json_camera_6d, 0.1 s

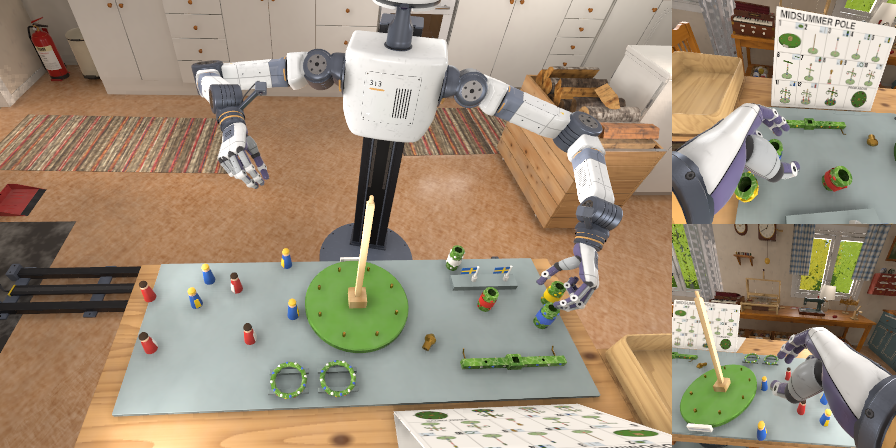R -175 -108 890, 51 81 28, -18 42 -89, 36, tips 15 21 125, 23 72 126, 6 73 126, -10 40 66, -21 39 60. L 519 164 925, -69 61 39, -28 -72 63, 52, tips 15 -13 125, 24 -80 126, 6 -80 125, -10 -40 66, -21 -39 59. Base. Camera 891, 4 -69 -72
{"right": {"position": [-0.175, -0.108, 0.890], "rotation": [0.842, -0.402, -0.360, -0.180, 0.420, -0.890], "gripper": 0.036, "thumb": [0.015, 0.021, 0.125], "index": [0.023, 0.072, 0.126], "middle": [0.006, 0.073, 0.126], "ring": [-0.010, 0.040, 0.066], "little": [-0.021, 0.039, 0.060]}, "left": {"position": [0.519, 0.164, 0.925], "rotation": [-0.664, -0.328, -0.672, -0.283, -0.722, 0.631], "gripper": 0.052, "thumb": [0.015, -0.013, 0.125], "index": [0.024, -0.080, 0.126], "middle": [0.006, -0.080, 0.125], "ring": [-0.010, -0.040, 0.066], "little": [-0.021, -0.039, 0.059]}, "base": [0.000, 0.000, 0.000]}

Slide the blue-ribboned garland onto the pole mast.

{"right": {"position": [-0.174, -0.107, 0.890], "rotation": [0.842, -0.402, -0.360, -0.180, 0.420, -0.889], "gripper": 0.036, "thumb": [0.015, 0.021, 0.125], "index": [0.023, 0.072, 0.126], "middle": [0.007, 0.073, 0.125], "ring": [-0.010, 0.040, 0.065], "little": [-0.021, 0.039, 0.060]}, "left": {"position": [0.569, 0.179, 0.937], "rotation": [-0.736, -0.259, -0.625, -0.302, -0.701, 0.646], "gripper": 0.051, "thumb": [0.015, -0.014, 0.125], "index": [0.024, -0.080, 0.126], "middle": [0.006, -0.080, 0.125], "ring": [-0.010, -0.041, 0.065], "little": [-0.021, -0.039, 0.059]}, "base": [0.000, 0.000, 0.000]}
